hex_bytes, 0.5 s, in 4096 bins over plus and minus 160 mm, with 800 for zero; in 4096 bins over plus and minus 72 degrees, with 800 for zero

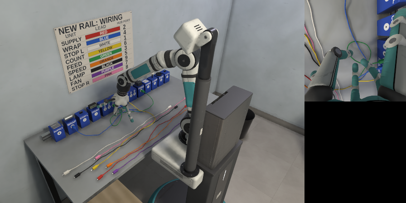R -212 861 1127, -26 96 8, 28 0 96, 30, tips 0 -23 147, 113 -37 129, 14 19 147, -13 18 147, -111 -36 131. Base. Camera 969, 0 57 82, 100 -1 0

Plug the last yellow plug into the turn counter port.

7BF0F487286D7924F6CE7800800800800800800800800800800800800800800800800800800
